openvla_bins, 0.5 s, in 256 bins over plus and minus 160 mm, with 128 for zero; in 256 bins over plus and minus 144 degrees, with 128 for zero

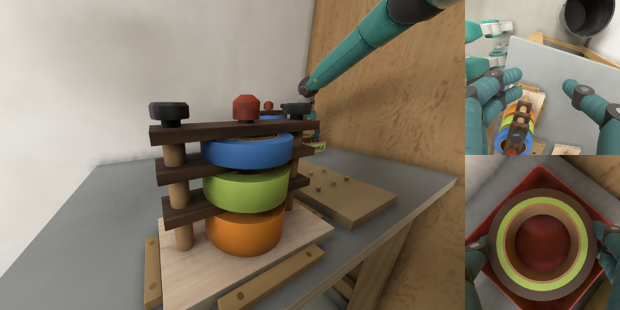R 319 -87 722, 20 67 72, 93 10 -35, 104, tips 0 -62 146, 12 58 147, -12 59 147. L -238 -96 40, 0 95 30, -66 -23 72, 44, tips 0 31 145, 12 -30 146, -12 -30 147. Base. Head -46 18. Camera 1009, 0 -95 -31

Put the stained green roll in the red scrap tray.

128 137 131 128 128 128 180 128 128 128 128 128 128 128 128 128 128 128 128 128 128 128 90 128 128 128 128 128 128 128 128 128 128 128 128 128 128
